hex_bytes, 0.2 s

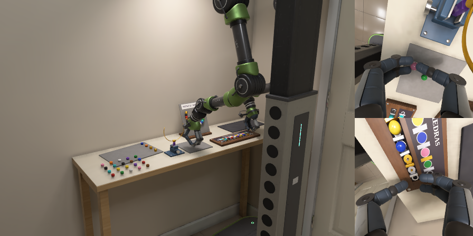R 449 654 1879, 6 100 5, -34 -3 94, 21, tips 0 -20 129, 12 18 131, -12 18 130. L 74 652 1647, -5 99 -12, -72 5 70, 5, tips 0 12 129, 12 -9 130, -12 -11 131. Base. Camera 1487, 0 29 96, 100 1 0

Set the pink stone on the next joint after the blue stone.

7FF8007F6800800800D5E8008008008008008008008008008017FF7F7800800800FA5800800800800800800800800800800800800
